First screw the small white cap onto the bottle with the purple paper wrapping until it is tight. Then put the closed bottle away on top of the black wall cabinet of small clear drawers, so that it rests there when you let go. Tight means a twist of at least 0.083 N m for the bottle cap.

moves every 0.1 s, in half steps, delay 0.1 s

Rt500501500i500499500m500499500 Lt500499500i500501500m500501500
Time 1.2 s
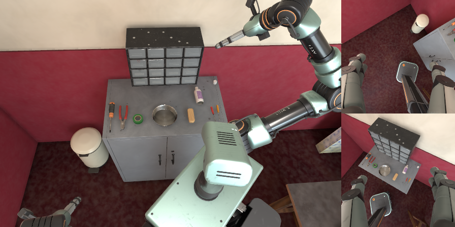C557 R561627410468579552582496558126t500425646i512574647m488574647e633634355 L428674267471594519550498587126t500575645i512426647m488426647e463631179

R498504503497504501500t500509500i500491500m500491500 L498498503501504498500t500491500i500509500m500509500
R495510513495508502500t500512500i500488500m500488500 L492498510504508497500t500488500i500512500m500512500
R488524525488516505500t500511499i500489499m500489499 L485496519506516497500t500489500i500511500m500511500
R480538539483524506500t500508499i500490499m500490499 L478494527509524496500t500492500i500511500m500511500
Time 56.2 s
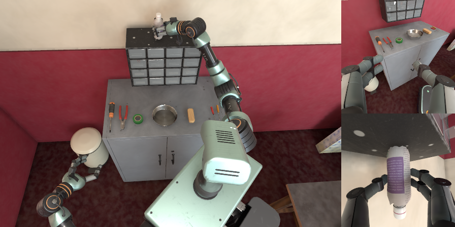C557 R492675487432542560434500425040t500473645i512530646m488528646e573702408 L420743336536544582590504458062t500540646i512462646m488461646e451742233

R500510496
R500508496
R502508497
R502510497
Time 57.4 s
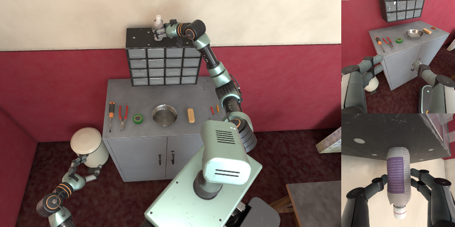C557 R492677487432543560434500425040t500473645i512530646m488528646e574703408 L420743336536544582590504458062t500540646i512462646m488461646e451742234

Rt500499500i500501500m500501500
Rt500498500i500502500m500502500
Rt500498500i500503500m500503500
Rt500497500i500504500m500503500
Rt500487500i500511500m500511500
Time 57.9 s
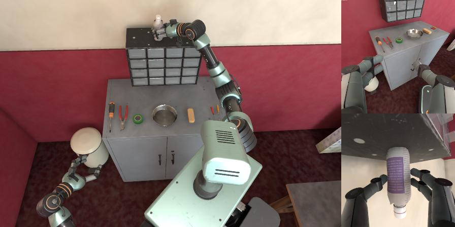C557 R492677487432543560434500425045t500470645i512533646m488531647e574703407 L420743336536544582590504458062t500540646i512462646m488461646e451742234

Rt500484500i500513500m500514500
Ri500509500
Rt500494500
hold
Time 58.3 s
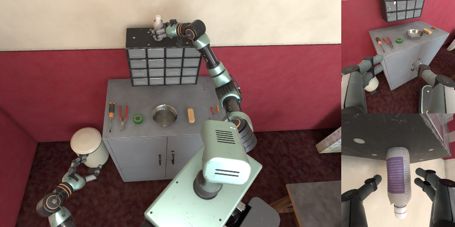C557 R492677487432543560434500425072t500455645i512545646m488544647e574703407 L420743336536544582590504458062t500540646i512462646m488461646e451742234

hold
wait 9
R507496492
R513492484
R526488473
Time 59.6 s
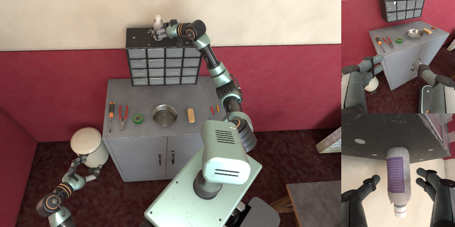C557 R493677487432543560434500425075t500453645i512545646m488546647e575703407 L420743336536544582590504458062t500540646i512462646m488461646e451742233

R535484462
R534482443
R525480427
R508484415
